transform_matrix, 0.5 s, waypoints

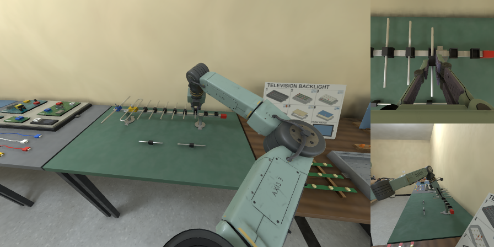R 844 108 146, 46 7 -89, 15 -99 0, 15. Base. Camera 240 21 505, 77 19 -61, 24 -97 0
matrix: 0.875 0.147 0.460 0.844 0.130 -0.989 0.069 0.108 0.465 0.000 -0.885 0.146; gripper: 0.015
base: 0.000 0.000 0.000

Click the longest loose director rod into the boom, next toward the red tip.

matrix: 0.875 0.148 0.460 0.864 0.131 -0.989 0.069 0.111 0.466 0.000 -0.885 0.137; gripper: 0.000
